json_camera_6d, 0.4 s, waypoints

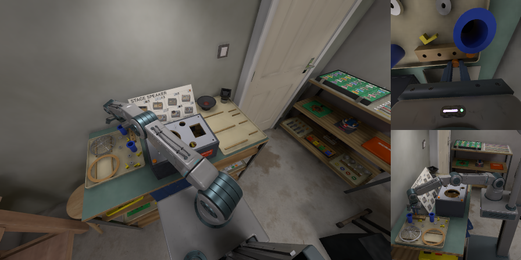R -430 -6 921, 19 56 81, -42 -70 58, 16. Base. Camera 1599, 0 -64 -77
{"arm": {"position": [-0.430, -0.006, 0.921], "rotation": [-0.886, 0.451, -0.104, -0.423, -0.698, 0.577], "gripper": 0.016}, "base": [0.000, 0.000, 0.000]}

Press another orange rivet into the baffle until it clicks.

{"arm": {"position": [-0.430, -0.015, 0.907], "rotation": [-0.886, 0.451, -0.105, -0.423, -0.698, 0.577], "gripper": 0.000}, "base": [0.000, 0.000, 0.000]}
